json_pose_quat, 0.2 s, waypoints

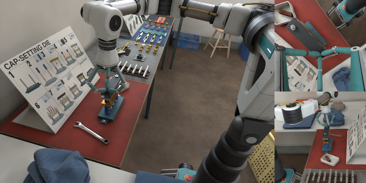R 535 16 121, 0 0 -100, -32 95 0, 8, tips 0 -9 165, 9 5 167, -10 5 167. Base. Camera 313 574 597, 15 -79 -60, -96 -25 9
{"arm": {"position": [0.535, 0.016, 0.121], "rotation": [0.001, 0.161, -0.987, 0.000], "gripper": 0.008, "thumb": [0.000, -0.009, 0.165], "index": [0.009, 0.005, 0.167], "middle": [-0.010, 0.005, 0.167]}, "base": [0.000, 0.000, 0.000]}

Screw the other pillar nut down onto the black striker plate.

{"arm": {"rotation": [0.001, 0.427, -0.904, -0.001], "gripper": 0.012, "thumb": [0.000, -0.012, 0.165], "index": [0.012, 0.006, 0.167], "middle": [-0.012, 0.007, 0.167]}}
